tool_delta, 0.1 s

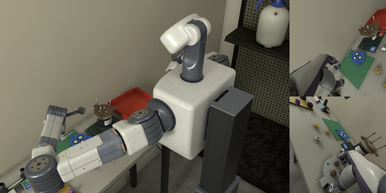R -75 1213 1235, -2 100 1, -99 -2 17, 92, tips 15 -6 124, 21 102 125, 4 101 126, -13 95 121, -28 97 106. L -372 1043 1100, 0 100 0, 43 0 -90, 38, tips 15 -20 124, 24 -73 126, 7 -73 125, -10 -40 66, -21 -39 60. Base. Camera 1227, -1 61 80, 100 1 0

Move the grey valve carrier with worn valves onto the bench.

R500500494500500500504t500496500i500504499m500504500r500505500l500504498 L500500500500500500499t500500500i500500500m500500500r500500500l501499500
